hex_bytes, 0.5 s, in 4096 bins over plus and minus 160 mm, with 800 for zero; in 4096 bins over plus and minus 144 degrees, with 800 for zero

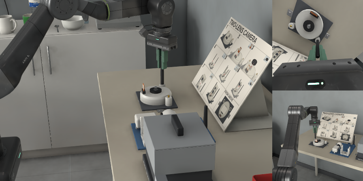R 81 584 1604, 0 100 0, -69 0 72, 10. Camera 698, -1 39 92, 100 3 0

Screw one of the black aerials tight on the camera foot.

8088028037FF8016F5C50
